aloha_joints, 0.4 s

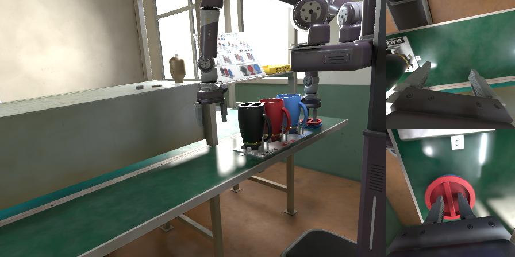R joints 32 65 42 73 -22 0 73, 327 -356 789, -1 1 -100, 99 11 0, 34. L joints 35 47 21 104 0 8 -55, 345 387 945, 0 0 -100, 34 94 0, 94. Torso joints 874. Base. Camera -418 1100 1197, 75 -61 -25, -64 -76 -9
[0.611, 0.820, 0.366, 1.822, -0.001, 0.136, -0.960, 0.99, 0.564, 1.133, 0.742, 1.281, -0.379, -0.008, 1.279, 0.36, 0.874, 0.000, 0.000, 0.000]

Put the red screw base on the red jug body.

[0.610, 0.820, 0.366, 1.822, -0.002, 0.136, -0.959, 0.99, 0.566, 1.139, 0.741, 1.274, -0.379, -0.007, 1.278, 0.00, 0.874, 0.000, 0.000, 0.000]
